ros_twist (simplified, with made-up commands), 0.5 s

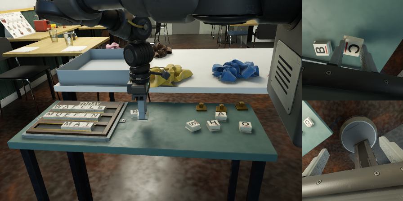R 322 -78 330, 0 0 -100, -26 -97 0, 110. L 395 497 56, 0 0 -100, -99 -15 0, 33. Base. Camera -294 274 437, 87 24 -42, 25 -97 -5

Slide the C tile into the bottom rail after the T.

right_twist: {linear: {x: 0.000, y: 0.000, z: 0.000}, angular: {x: 0.00, y: 0.00, z: 0.00}}
right_gripper: {position: 0.110}
left_twist: {linear: {x: -0.042, y: 0.076, z: 0.020}, angular: {x: -0.04, y: 0.05, z: 1.73}}
left_gripper: {position: 0.000}
cmd_vel: {linear: {x: 0.000, y: 0.000}, angular: {z: 0.000}}
